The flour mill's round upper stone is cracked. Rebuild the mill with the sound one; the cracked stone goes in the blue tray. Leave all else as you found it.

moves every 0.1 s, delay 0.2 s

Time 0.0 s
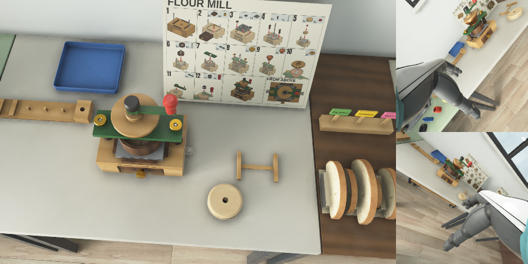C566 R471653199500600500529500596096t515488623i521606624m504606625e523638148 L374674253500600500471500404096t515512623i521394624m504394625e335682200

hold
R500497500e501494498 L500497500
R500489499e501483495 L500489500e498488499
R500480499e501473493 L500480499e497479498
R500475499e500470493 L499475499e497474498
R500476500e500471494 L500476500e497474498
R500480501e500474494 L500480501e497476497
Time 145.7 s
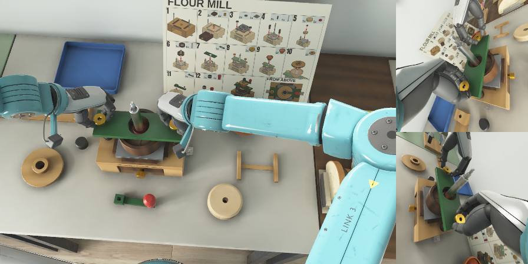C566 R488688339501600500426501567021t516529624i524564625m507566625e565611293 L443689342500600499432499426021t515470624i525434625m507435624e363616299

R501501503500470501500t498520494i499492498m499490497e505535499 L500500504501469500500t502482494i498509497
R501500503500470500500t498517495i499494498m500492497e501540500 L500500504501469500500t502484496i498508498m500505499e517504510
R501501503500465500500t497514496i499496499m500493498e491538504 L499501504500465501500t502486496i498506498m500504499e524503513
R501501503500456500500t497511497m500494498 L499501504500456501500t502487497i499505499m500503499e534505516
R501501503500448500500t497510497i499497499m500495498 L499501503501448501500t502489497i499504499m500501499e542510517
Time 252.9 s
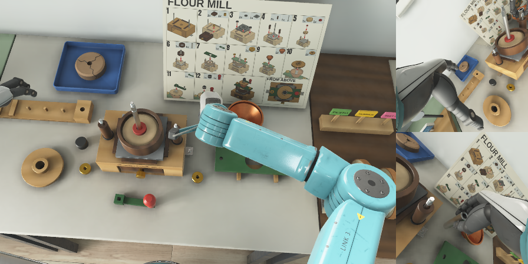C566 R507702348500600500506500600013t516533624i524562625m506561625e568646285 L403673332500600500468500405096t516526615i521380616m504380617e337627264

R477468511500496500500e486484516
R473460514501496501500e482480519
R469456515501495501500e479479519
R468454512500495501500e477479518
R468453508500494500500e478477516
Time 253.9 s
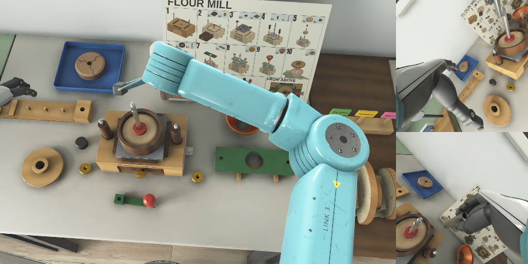C566 R479661353498600501490499599013t515533624i524561625m506561625e549627300 L403673332500600500468500405096t516526615i521380616m504380617e337627264

R475457476501495501500
R478467478500495500500
R481480482500496500500
R489498490
R496510496
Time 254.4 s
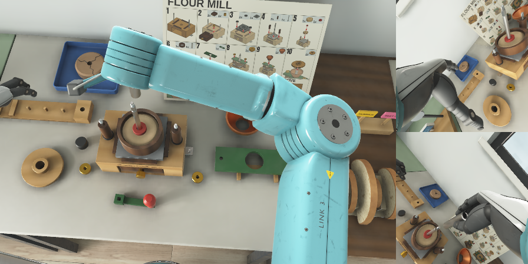C566 R467642342497600502481498598013t515533624i524561625m506561625e542617302 L403673332500600500468500405096t516526615i521380616m504380617e337627264

R500511500
hold
hold
hold
hold
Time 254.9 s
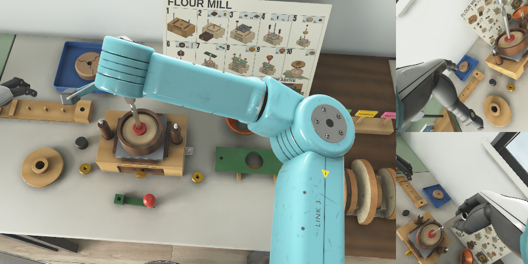C566 R466645341497600502480498598013t515533624i524561625m506561625e542619302 L403673332500600500468500405096t516526615i521380616m504380617e337627264

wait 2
R500504499499500499500
R500509499
R499511499
R499509499
R500505499
hold
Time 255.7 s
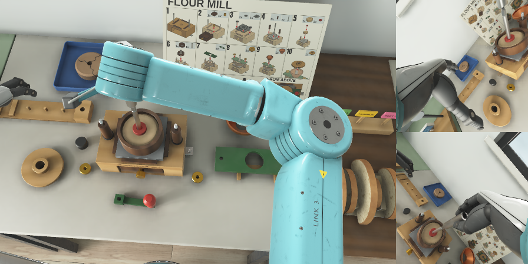C566 R466649340498600501480499598013t515533624i524561625m506561625e541621302 L403673332500600500468500405096t516526615i521380616m504380617e337627264

hold
hold
R500507500
R500515500
R500518499
R500515499
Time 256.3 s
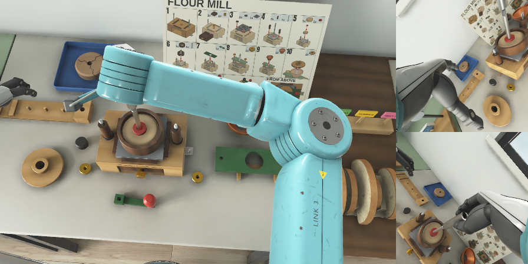C566 R466652340498600501480499598013t515533624i524561625m506561625e542623302 L403673332500600500468500405096t516526615i521380616m504380617e337627264

R500509500e501501500
R500503500
hold
hold
hold
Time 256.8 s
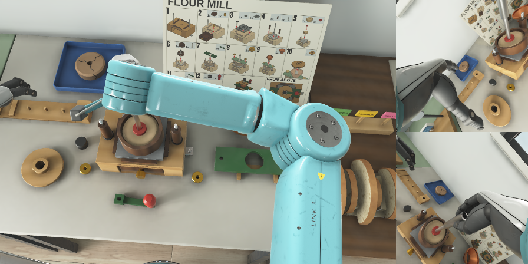C566 R466657340498600501480499598013t515533624i524561625m506561625e543625301 L403673332500600500468500405096t516526615i521380616m504380617e337628264

R500505500
R500512500
R500520499
R500525500
R500530499
R500530500
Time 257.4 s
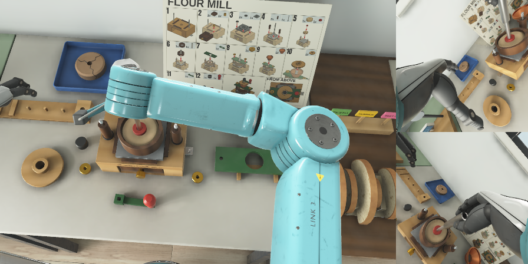C566 R466663340498600501480499598013t515533624i524561625m506561625e543629301 L403673332500600500468500405096t516526615i521380616m504380617e337628264

R500526500t503518494i497489496m500491496
R500521500
R500515499
R500511499
R500505500
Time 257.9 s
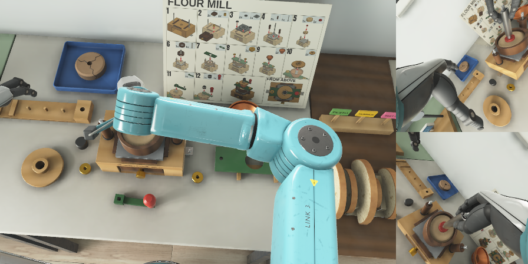C566 R466677340498600501480499598013t516533624i523561625m506560625e544636299 L403673332500600500468500405096t516526615i521380616m504380617e337628264

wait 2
R500501499t501514496i499491497m500494497
Rt500505499i500497499m500498499
R500500500t500499500i500501500m500501500
Rt500499500i499502500m500501500
Rt500498500i499502500m500502500
Rt500498500i500502500m500502500
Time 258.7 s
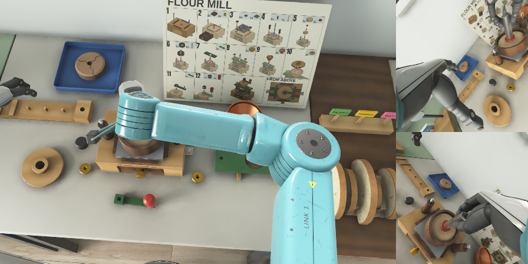C566 R466679340498600501480499598016t516531625i524563625m506562625e544637299 L403673332500600500468500405096t516526615i521380616m504380617e337628264

Rt500494500i500505500m500506500
Rt500490500i500511500m500512500
Rt500490500i500510500m500511500
hold
hold
